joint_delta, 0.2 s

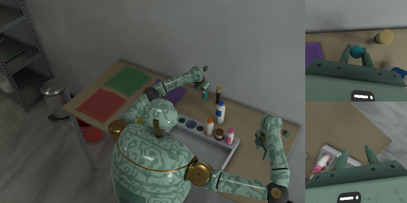R joints 146 83 -95 114 -140 157 -170, 419 -421 180, 0 0 -100, -67 -74 0, 52. L joints 107 8 -67 58 92 -101 60, 758 57 110, 46 -11 -88, -28 -96 -2, 33. Torso joints 139. Base. Camera -519 -545 1379, 56 45 -70, 57 -82 -8

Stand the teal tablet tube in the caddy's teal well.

L505553502626552438578497 B500500500
